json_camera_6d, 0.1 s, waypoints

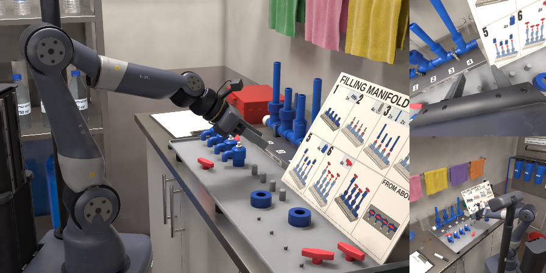R 136 6 1370, 81 52 27, 12 32 -94, 62. Base. Camera 580, -1 -95 -31
{"arm": {"position": [0.136, 0.006, 1.370], "rotation": [0.579, -0.792, -0.194, 0.116, 0.315, -0.942], "gripper": 0.062}, "base": [0.000, 0.000, 0.000]}

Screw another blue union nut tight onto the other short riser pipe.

{"arm": {"position": [0.124, 0.034, 1.323], "rotation": [0.628, -0.758, -0.175, 0.116, 0.313, -0.942], "gripper": 0.062}, "base": [0.000, 0.000, 0.000]}
